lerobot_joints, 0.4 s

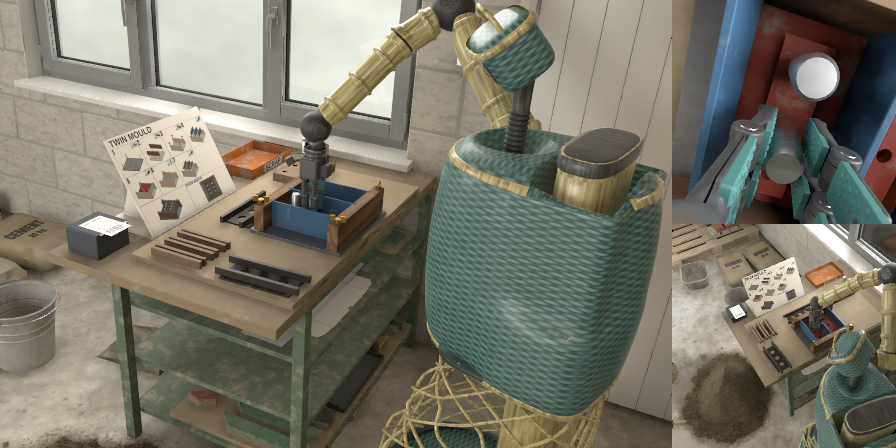R joints 139 17 33 115 -49 -46 44, 650 -74 845, 0 0 -100, 21 -98 0, 23. Torso joints 486. Base. Camera -481 1338 1654, 54 -72 -43, -79 -61 5
{"j1.pos": 139.1, "j2.pos": 17.1, "j3.pos": 32.6, "j4.pos": 115.1, "j5.pos": -49.1, "j6.pos": -45.5, "j7.pos": 43.8, "grip.pos": 21, "t1.pos": 486.4, "forward.pos": 0.0, "left.pos": 0.0, "turn_left.pos": 0.0}

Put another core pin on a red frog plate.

{"j1.pos": 139.1, "j2.pos": 17.1, "j3.pos": 32.5, "j4.pos": 115.2, "j5.pos": -49.1, "j6.pos": -45.4, "j7.pos": 43.8, "grip.pos": 40, "t1.pos": 486.4, "forward.pos": -0.1, "left.pos": 0.0, "turn_left.pos": 0.0}
